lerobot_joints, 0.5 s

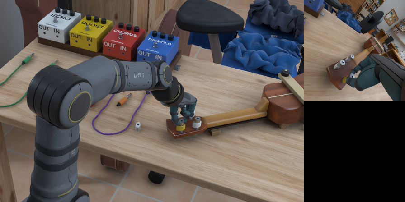R joints -11 0 -6 119 -27 30 42, 483 6 77, -1 0 -100, 95 -30 -1, 2, tips 14 29 104, 14 51 105, 6 38 53. Torso joints 403. Base. Camera -300 -484 878, 62 47 -63, 63 -77 5
{"j1.pos": -10.6, "j2.pos": -0.1, "j3.pos": -6.1, "j4.pos": 119.0, "j5.pos": -26.8, "j6.pos": 29.8, "j7.pos": 41.6, "grip.pos": 3, "thumb_x.pos": 13.8, "thumb_y.pos": 29.4, "thumb_z.pos": 103.7, "index_x.pos": 13.5, "index_y.pos": 51.2, "index_z.pos": 105.5, "middle_x.pos": 5.8, "middle_y.pos": 37.8, "middle_z.pos": 53.3, "t1.pos": 403.4, "forward.pos": 0.0, "left.pos": 0.0, "turn_left.pos": 0.0}

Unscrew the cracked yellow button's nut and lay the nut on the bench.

{"j1.pos": -2.9, "j2.pos": 4.4, "j3.pos": -13.0, "j4.pos": 113.9, "j5.pos": 38.7, "j6.pos": 38.2, "j7.pos": -64.7, "grip.pos": 0, "thumb_x.pos": 13.7, "thumb_y.pos": 37.9, "thumb_z.pos": 101.0, "index_x.pos": 15.2, "index_y.pos": 40.0, "index_z.pos": 102.0, "middle_x.pos": 5.7, "middle_y.pos": 37.8, "middle_z.pos": 53.3, "t1.pos": 403.3, "forward.pos": -0.1, "left.pos": 0.1, "turn_left.pos": 0.0}
